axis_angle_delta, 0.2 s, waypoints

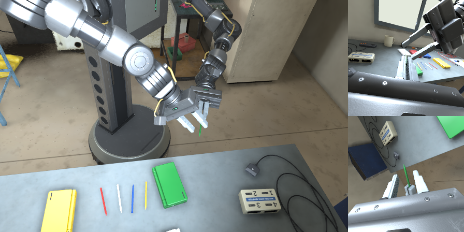R 592 -308 161, 61 28 -74, -67 -31 -67, 38. L 581 -257 147, 42 -91 0, -91 -42 0, 4. Camera 771 -770 726, -33 59 -74, 82 57 8

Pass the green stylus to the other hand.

right position: -0.1 -1.0 1.3; rotation: -0.85 0.44 0.28 0.8; gripper: 5.0
left position: -1.2 2.5 0.0; rotation: -0.71 -0.21 -0.67 0.1; gripper: 0.0
